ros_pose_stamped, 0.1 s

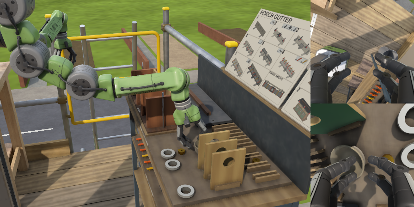R 591 -394 64, 24 -13 -96, -86 44 -27, 21, tips 18 -19 147, 18 19 147, -18 19 147, -18 -19 147. L 330 561 133, 0 0 -100, 97 26 0, 46, tips 18 31 146, 18 -31 147, -18 -31 147, -18 31 147. Base. Camera 43 -1216 685, 39 82 -43, 90 -44 -2
right_pose: {position: {x: 0.5905, y: -0.3942, z: 0.0639}, orientation: {x: -0.517, y: 0.845, z: -0.118, w: 0.072}}
right_gripper: {position: 0.0215}
right_thumb: {thumb_x: 0.0183, thumb_y: -0.0188, thumb_z: 0.1467}
right_index: {index_x: 0.0184, index_y: 0.0187, index_z: 0.1466}
right_middle: {middle_x: -0.0184, middle_y: 0.0188, middle_z: 0.1466}
right_ring: {ring_x: -0.0184, ring_y: -0.0190, ring_z: 0.1465}
left_pose: {position: {x: 0.3297, y: 0.5607, z: 0.1334}, orientation: {x: 0.608, y: 0.794, z: 0.001, w: 0.000}}
left_gripper: {position: 0.0463}
left_thumb: {thumb_x: 0.0184, thumb_y: 0.0312, thumb_z: 0.1463}
left_index: {index_x: 0.0184, index_y: -0.0311, index_z: 0.1468}
left_middle: {middle_x: -0.0184, middle_y: -0.0311, middle_z: 0.1468}
left_ring: {ring_x: -0.0184, ring_y: 0.0305, ring_z: 0.1469}
base: {forward: 0.0000, left: 0.0000, turn_left: 0.000}

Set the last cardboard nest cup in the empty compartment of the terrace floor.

right_pose: {position: {x: 0.5970, y: -0.3976, z: 0.0439}, orientation: {x: -0.516, y: 0.845, z: -0.119, w: 0.073}}
right_gripper: {position: 0.0119}
right_thumb: {thumb_x: 0.0183, thumb_y: -0.0143, thumb_z: 0.1467}
right_index: {index_x: 0.0184, index_y: 0.0140, index_z: 0.1466}
right_middle: {middle_x: -0.0184, middle_y: 0.0142, middle_z: 0.1466}
right_ring: {ring_x: -0.0184, ring_y: -0.0143, ring_z: 0.1465}
left_pose: {position: {x: 0.3299, y: 0.5607, z: 0.1334}, orientation: {x: 0.608, y: 0.794, z: 0.000, w: 0.000}}
left_thumb: {thumb_x: 0.0184, thumb_y: 0.0314, thumb_z: 0.1462}
left_index: {index_x: 0.0184, index_y: -0.0308, index_z: 0.1470}
left_middle: {middle_x: -0.0184, middle_y: -0.0308, middle_z: 0.1470}
left_ring: {ring_x: -0.0184, ring_y: 0.0309, ring_z: 0.1470}
base: {forward: 0.0000, left: -0.0001, turn_left: 0.000}
